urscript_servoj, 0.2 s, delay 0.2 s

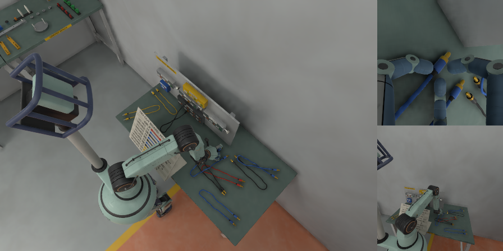R joints 20 57 113 -15 -42 64, 549 -175 777, 71 -10 -70, 22 -91 36, 23, tips 0 -20 133, 17 10 133, -17 10 133. Torso joints 304. Base. Camera 63 -427 2278, 28 32 -90, 72 -69 -2
servoj([0.3554, 0.9923, 1.9786, -0.2642, -0.7341, 1.1194])
rq_move(214)
set_thumb([0.000, -0.020, 0.133])
set_index([0.017, 0.010, 0.133])
set_middle([-0.017, 0.010, 0.133])
set_torso([0.304])
set_base([0.000, 0.000, 0.0000])

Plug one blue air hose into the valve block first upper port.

servoj([0.3533, 1.0079, 1.9694, -0.2576, -0.7396, 1.1192])
set_middle([-0.017, 0.010, 0.132])
